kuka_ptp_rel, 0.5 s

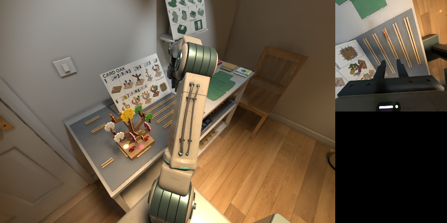R joints 62 37 24 77 -15 69 -108, 457 -433 188, 0 0 -100, -95 32 0, 30. Torso joints 510. Base. Camera -18 93 685, 51 -50 -70, -70 -72 0

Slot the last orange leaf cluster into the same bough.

PTP_REL {A1 3.25, A2 12.27, A3 0.93, A4 -7.37, A5 -5.12, A6 -3.90, A7 -19.34}
